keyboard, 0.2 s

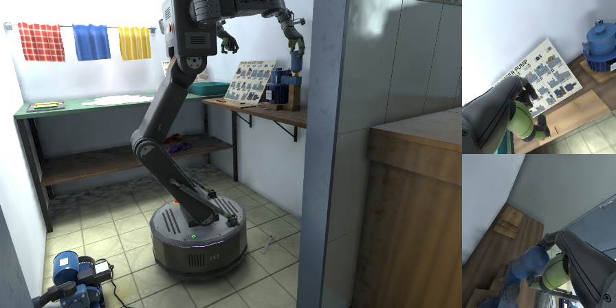R 333 -18 1506, 1 100 -1, 33 -1 -95, 53, tips 15 13 125, 23 82 126, 6 80 125, -10 42 56, -22 42 51. L -5 -37 1765, 0 100 0, -86 0 -51, 20, tips 17 -23 106, 17 -71 107, 6 -44 74, -9 -40 66, -22 -39 60. Base. Camera 1027, -1 32 95, 100 3 0

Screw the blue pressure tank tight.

R> d2 f1 q17 z11 thumb 0 -7 0 index 0 6 0 middle 0 6 0 ring 0 -1 2 little 0 0 1 L> w1 x1
